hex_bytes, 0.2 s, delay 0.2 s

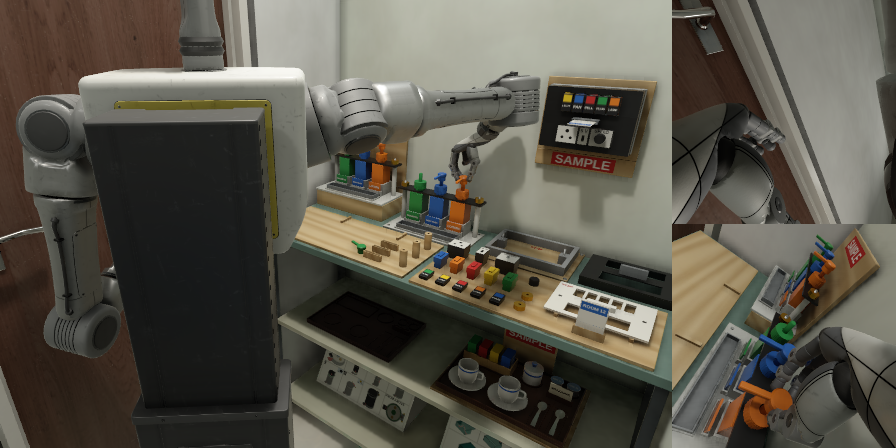R 398 415 1356, 7 100 -4, -65 8 76, 17, tips 16 35 133, 27 69 135, 5 67 134, -11 47 60. L -531 171 874, -32 -90 -30, 93 -35 6, 104, tips 9 10 133, 25 -112 135, 6 -113 135, -11 -113 131. Base. Camera 612, 0 39 92, 100 0 0

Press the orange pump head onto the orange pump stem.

8098117E6800800800F9B8008008008008008008008008008008008007F980B7FB800800800000800800800800800800800800800800800800800800800
